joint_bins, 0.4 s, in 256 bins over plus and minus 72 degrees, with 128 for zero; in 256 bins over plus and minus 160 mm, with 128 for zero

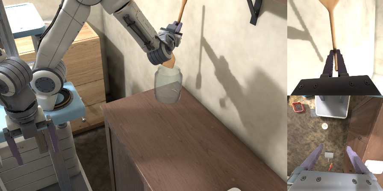R joints -45 14 107 0 59 45, 550 87 249, 0 0 -100, 0 100 0, 80. L joints 67 24 121 -109 75 139, 257 695 364, -68 73 -3, -73 -67 14, 10. Torso joints 703. Camera 1107 104 825, -70 36 -62, 46 89 0

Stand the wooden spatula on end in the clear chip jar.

128 128 128 128 128 128 255 132 133 123 131 132 135 0 128
